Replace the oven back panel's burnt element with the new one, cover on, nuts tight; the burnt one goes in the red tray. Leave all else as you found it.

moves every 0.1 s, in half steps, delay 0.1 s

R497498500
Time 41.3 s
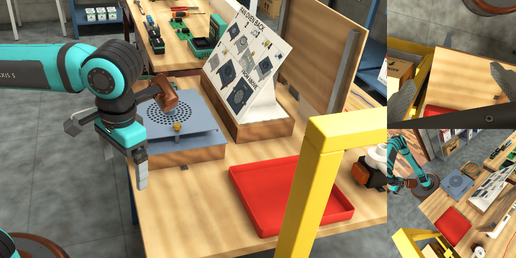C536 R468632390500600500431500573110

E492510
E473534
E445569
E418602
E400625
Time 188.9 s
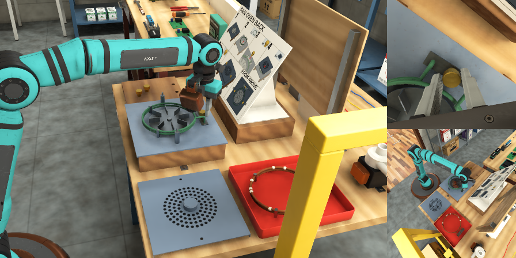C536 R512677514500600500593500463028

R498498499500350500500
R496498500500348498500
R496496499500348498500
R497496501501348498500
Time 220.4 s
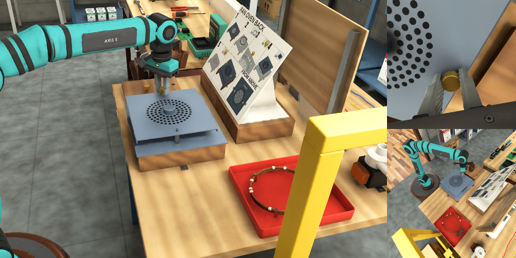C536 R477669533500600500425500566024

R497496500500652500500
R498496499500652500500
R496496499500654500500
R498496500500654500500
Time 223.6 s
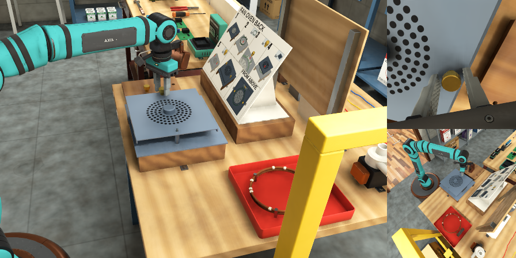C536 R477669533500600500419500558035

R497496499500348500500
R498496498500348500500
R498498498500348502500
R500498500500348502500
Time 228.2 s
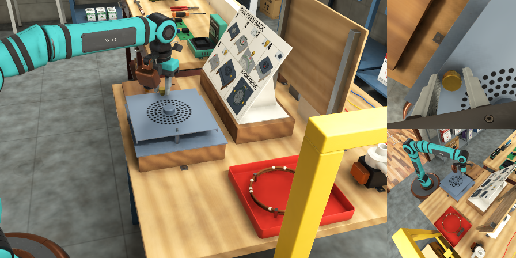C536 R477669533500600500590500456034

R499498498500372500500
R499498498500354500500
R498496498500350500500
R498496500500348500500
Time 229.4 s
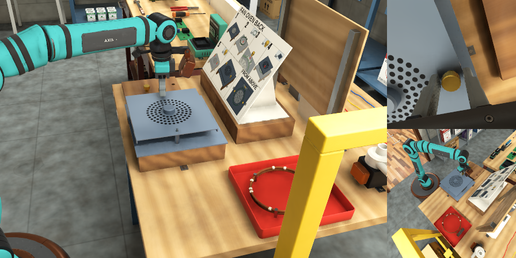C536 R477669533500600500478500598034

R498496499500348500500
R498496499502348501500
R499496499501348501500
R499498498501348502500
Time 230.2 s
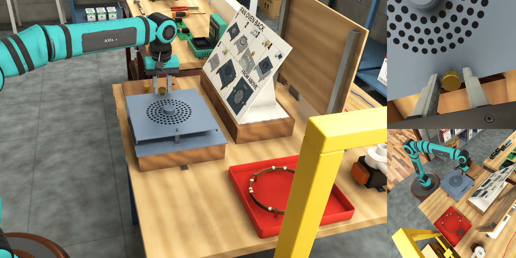C536 R477669533500600500405500468034

R498498499500348500500
R499498499500348500500
R499498498500348500500
R499498498500356500500
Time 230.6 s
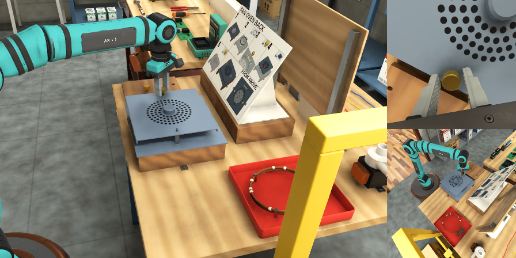C536 R476669533500600500460500408034

R498498498500394500500
R498496500500438500500
hold
R498496500500494500466
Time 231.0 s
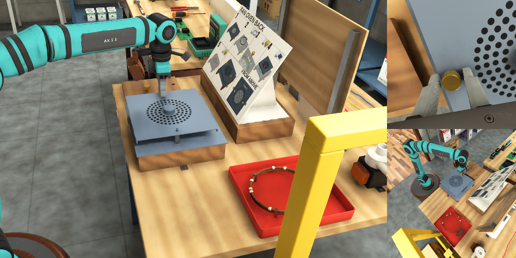C536 R476669533500600500523500403034

hold
hold
R498498499
R498498499500508500500
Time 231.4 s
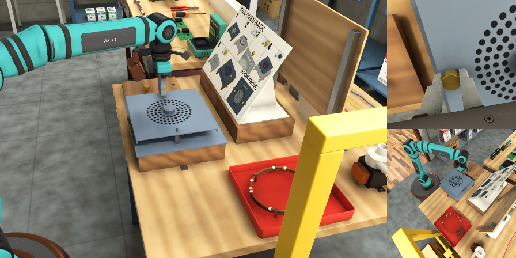C536 R477668533500600500526500403024

R498498499500546500500
R498498499500592500500
R498498500500628500500
R498498500500644500500
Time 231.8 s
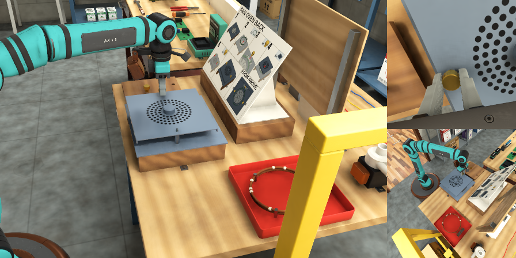C536 R477669533500600500507500400023

R498498500500650500500
R497498499500652500500
R497498499500652500500
R499498499500652500500
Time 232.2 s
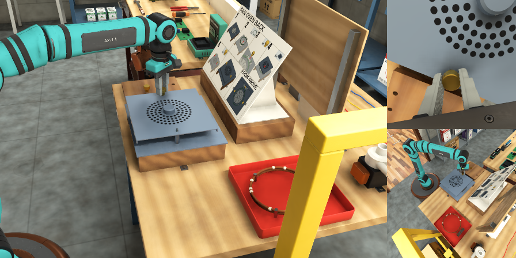C536 R477669533500600500433500425023

R498498499500652500500
R498498499500652500500
R498498500500652500500
R498498498500652500500
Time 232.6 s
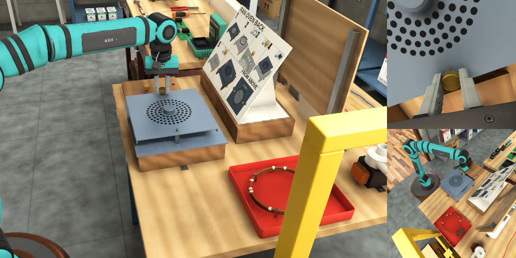C536 R477669533500600500400500499023

R498498498500654500500
R497498499500654500500
R497498500500652500500
R496498499500652500500
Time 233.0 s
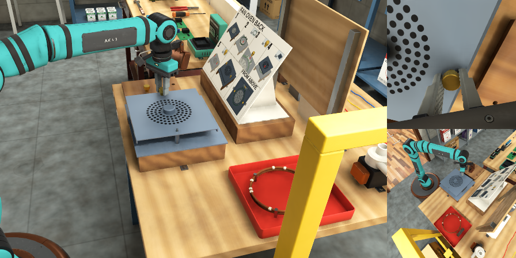C536 R477669533500600500433500574023

R497498498500652500500
R496498499500652500500
R496496500500652500500
R496496500500652500500
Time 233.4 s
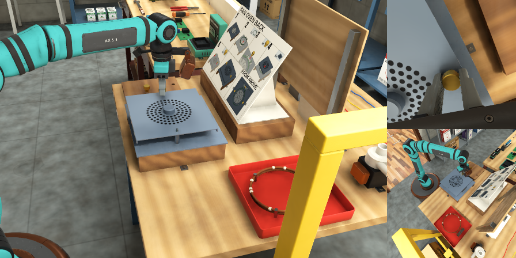C536 R477669533500600500509500600023

R496496499500652500500
R497496499500652500500
R497496500500654500500
R497496500500654500500
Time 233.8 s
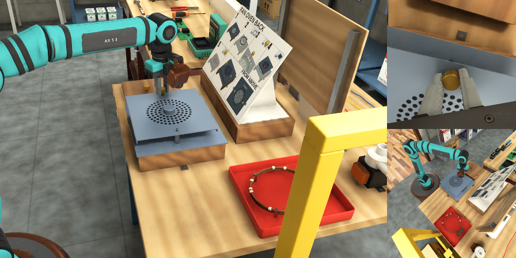C536 R477669533500600500580500560023

R498496499500654500500
R498496500500648500500
R496496498500608500500
R498498498500564500500
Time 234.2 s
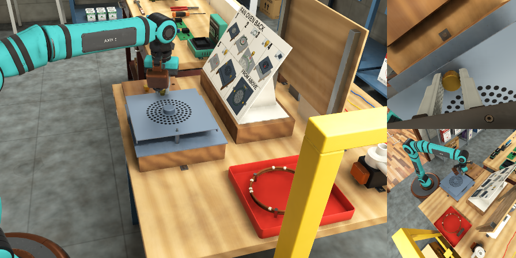C536 R477669533501600500598500483024

hold
R497498499
hold
hold
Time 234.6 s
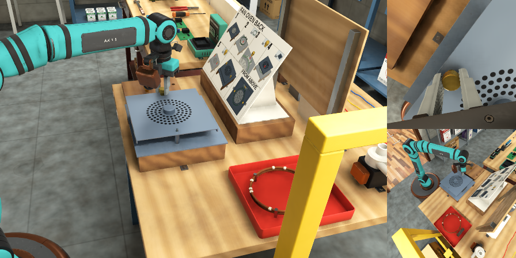C536 R477669533501600500590500457023

R497498499500504500514
R497498499500502500511
hold
hold
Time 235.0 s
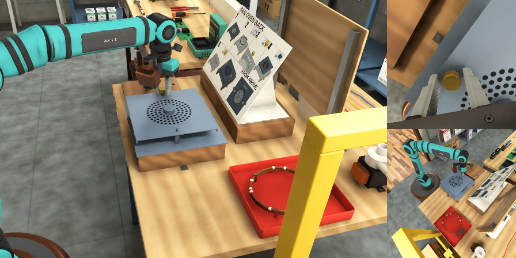C536 R477669533500600500590500456034

R497482504500496500500
R495456509502484499500
R490434525505456496500
R481430546508420490500
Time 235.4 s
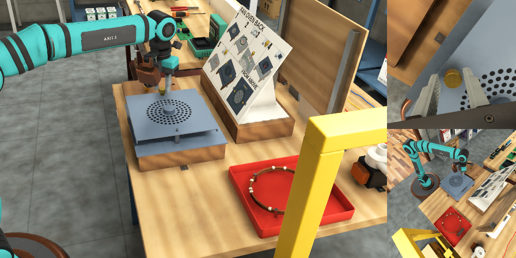C536 R476665534501600500592500460034

R474440570509390484503
R468460587509372479500
R464474596506366477500
R461486599502364476500
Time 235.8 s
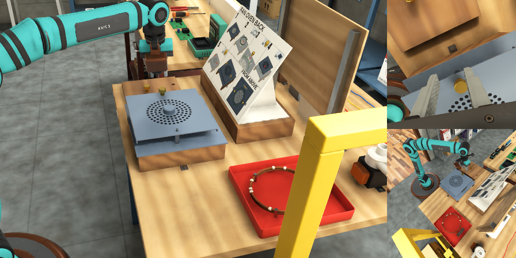C536 R473657544507600507598492517037

R459492599497364479500
R457498599490364484500
R457508595486364489503
R457520592480362494500
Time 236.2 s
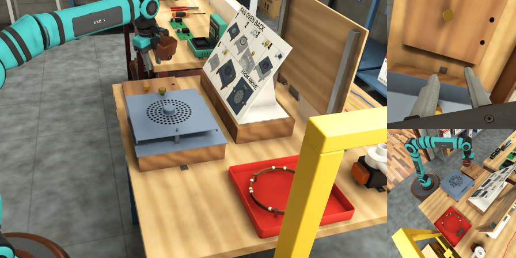C536 R466656560511599511560485579037

R461540581482362497500
R465560567480362499500
R472578551484362503503
R479588540486362504500
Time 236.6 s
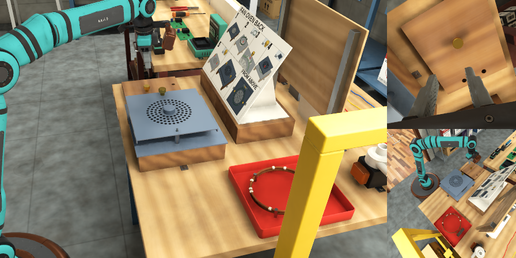C536 R461662573506600506488495599043

R484588529489374506500
R487576521491392505500
R490556512494420506500
R495532506
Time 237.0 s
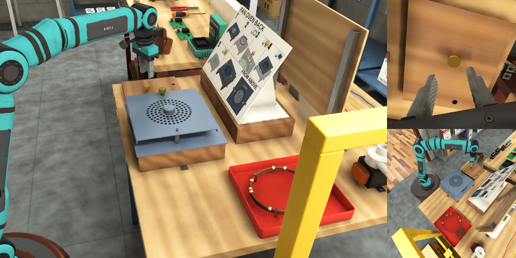C536 R458676578501600501429500570043

R497512500499478501500
R499502498
hold
hold
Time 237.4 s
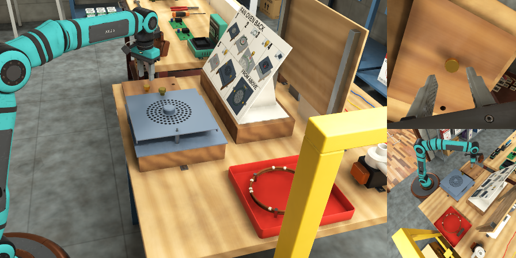C536 R457679579500600500419500559043

hold
hold
R500496497
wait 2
R500518497
R498538497
R498554497
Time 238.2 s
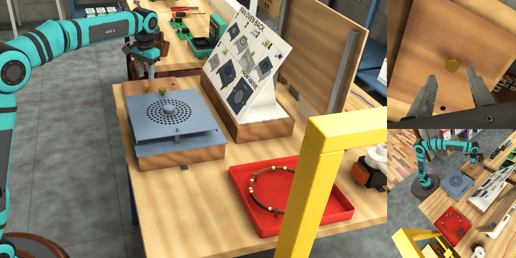C536 R458680579500600500419500559043

R498556497
R499548498
R499540498
R499526498
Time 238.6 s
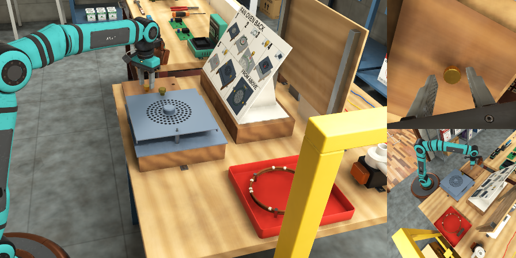C536 R457689579500600500419500559043

R499516498
hold
R500502497
hold
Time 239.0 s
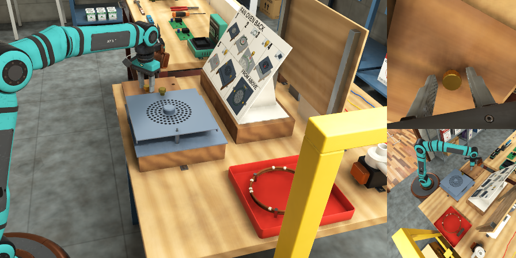C536 R457692579500600500419500559043

R500498497500500500460
R499496498500500500460
R499496498500500500472
hold
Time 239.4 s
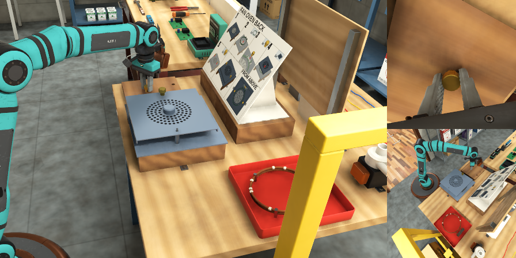C536 R457692579500600500419500559024

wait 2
R501468494502492499500
R503434490503482498500
R507390483505462494500
R511364473508444490500
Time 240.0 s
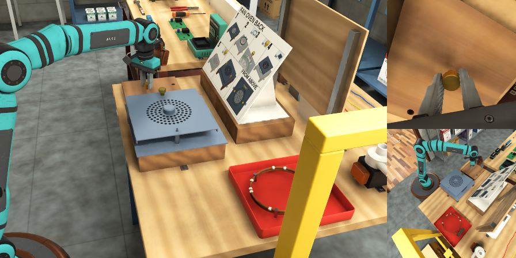C536 R458687578501600500416500555024

R516350457508430486500
R524354436507424483500
R535382407504422481500
R544414380503422481500
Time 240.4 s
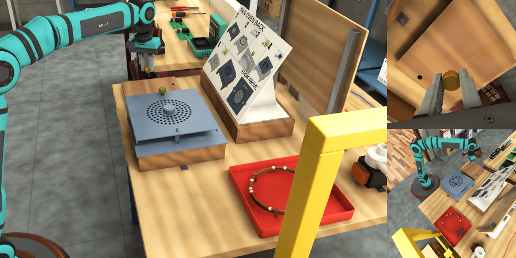C536 R460665572507600506402506521024

R551448358501422480500
R555470347501422480500
R557484343497422478500
R557492341496422477500
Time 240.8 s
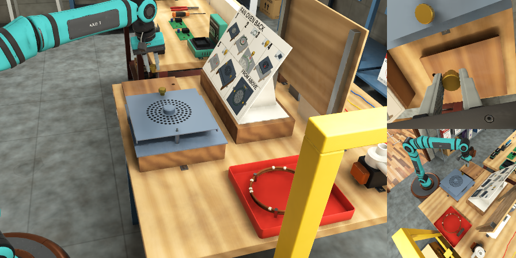C536 R469657550514598512404516478024

R555496341491422481500
R552498340487422488500
R550500338481422497500
R549502336476422503500
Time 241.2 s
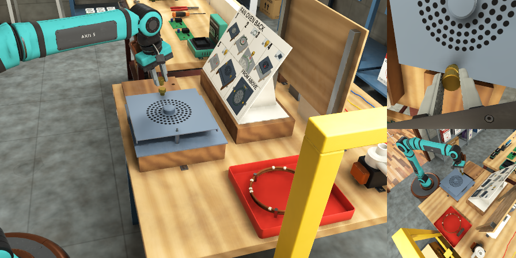C536 R477656525517597515424523440024

R548502337475422507500
R548504338474422510500
R546514341477422512500
R544522349480426514500
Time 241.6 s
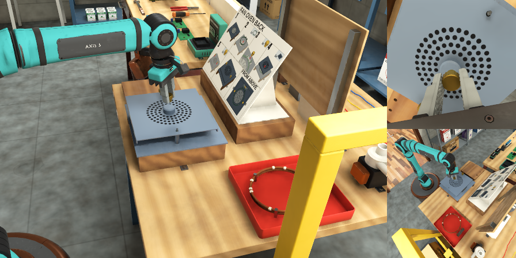C536 R485657500509599508456512411024

R534532377484436513500
R525536406486450510500
R515528446491468506500
hold
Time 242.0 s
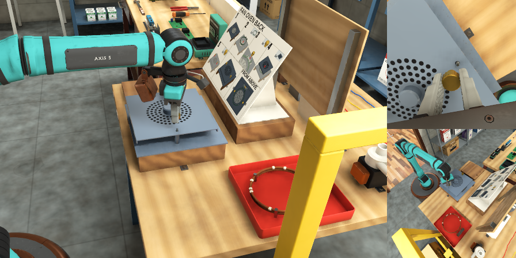C536 R491662480501600502489502401024

hold
R498500498
hold
hold
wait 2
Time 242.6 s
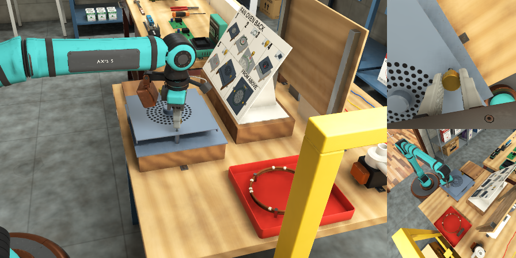C536 R492664478500600500493500400024

R496496502
hold
R494496502
hold
R496498500
hold
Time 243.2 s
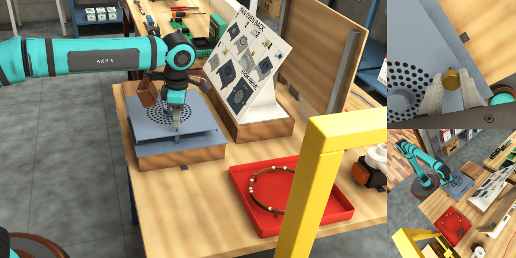C536 R492664479500600500493500400024

hold
R498508500
R498516500
R498524502
R498524500500508500500
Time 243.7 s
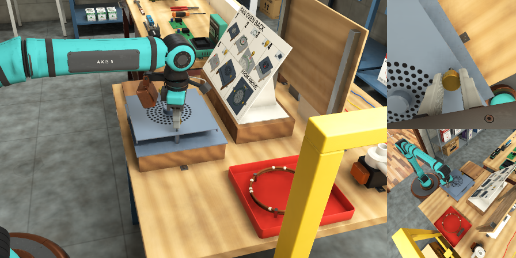C536 R492665479500600500493500400024

R498516500500546500500
R498508500500592500500
R498500500500628500500
R498500501500644500500
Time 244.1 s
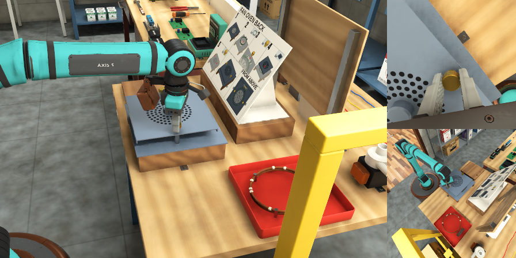C536 R492668479500600500474500403024

R498500501500650500500
R497500500500652500500
R497500500500654500500
R497500501500654500500
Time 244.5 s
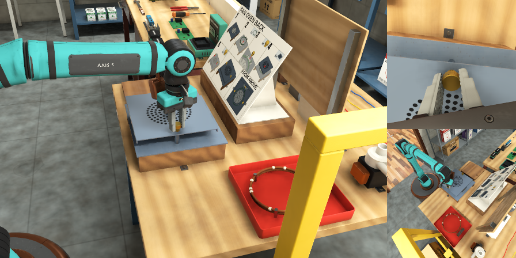C536 R492668479500600500413500451024

R498500499500654500500
R498500500500652500500
R498500500500652500500
R498500501500652500500
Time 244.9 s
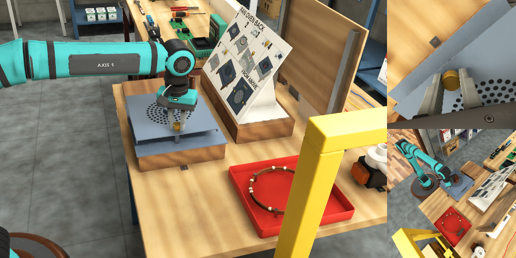C536 R492668479500600500405500532024

R497500499500654500500
R497500500500654500500
R497500500500654500500
R497500501500654500500
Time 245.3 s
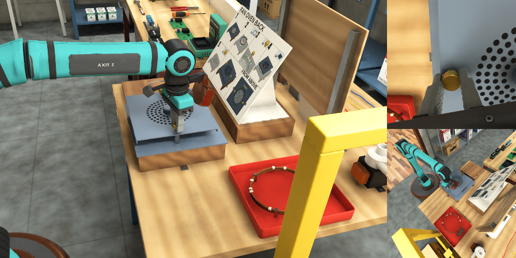C536 R492668479500600500460500592024

R498500500500652500500
R498500500500652500500
R498500500500652500500
R498500501500654500500
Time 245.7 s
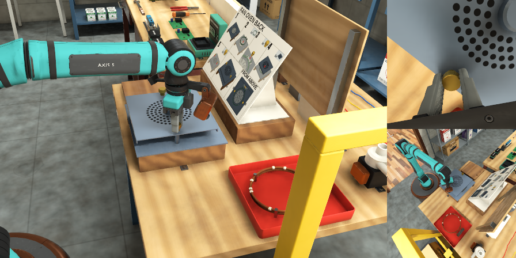C536 R492668479500600500541500591024

R497500500500654500500
R497500500500654500500
R497500501500654500500
R497500501500652500500
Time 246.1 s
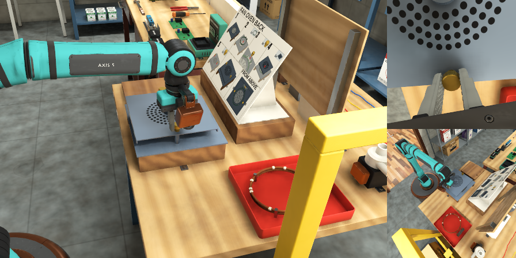C536 R492668479500600500595500530024

R498500500500652500500
R498500500500646500500
R498500501500608500500
hold
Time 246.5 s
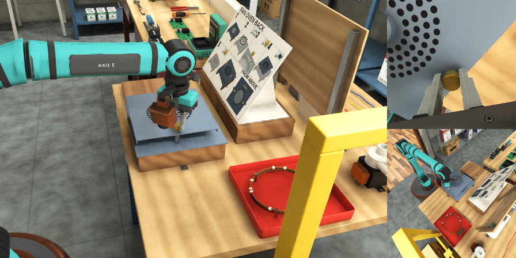C536 R492668479500600500587500450024

hold
hold
hold
hold
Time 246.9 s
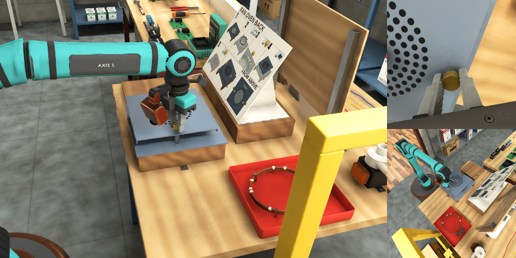C536 R492668479500600500571500429024

R497500500500500500515
R497500500500500500510
hold
R497496500
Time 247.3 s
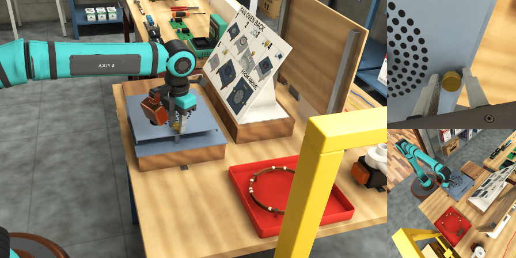C536 R492669479500600500570500429034

R497496500500476500500
R497496500500432500500
R497498500500388500500
R497496500502360499500
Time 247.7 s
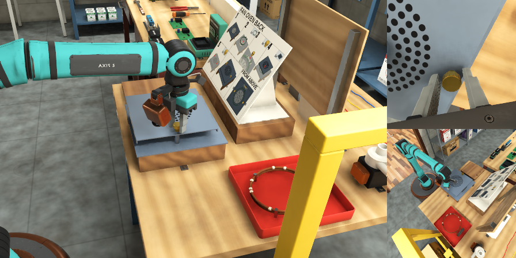C536 R492668479499600500582500443034

R497496499502350499500
R498496501501348497500
R498498500500348498500
R498498500500348498500
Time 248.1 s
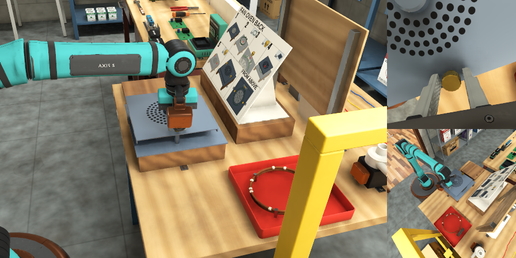C536 R492668479500600500598500520034

R496498499500348500500
R497498501500348500500
R497498500500348500500
R497496500502348499500
